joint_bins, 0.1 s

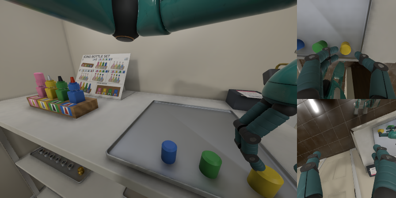R joints -16 141 45 87 -44 96 117, 398 -317 367, 1 0 -100, 0 100 0, 126, tips 0 -75 146, 12 74 147, -12 74 147. L joints 93 30 -72 101 -94 90 18, 389 -26 68, 0 -1 -100, 32 -95 1, 40, tips 0 29 146, 12 -28 147, -12 -28 147. Torso joints 474. Base. Head 39 20. Camera 180 59 207, 73 59 -34, 63 -78 0

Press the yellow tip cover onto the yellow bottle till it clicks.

128 128 128 128 128 128 128 255 128 128 128 128 128 128 128 128 128 125 127 125 127 125 125 128 79 128 126 128 128 130 128 128 130 128 128 128 128 128 128 128
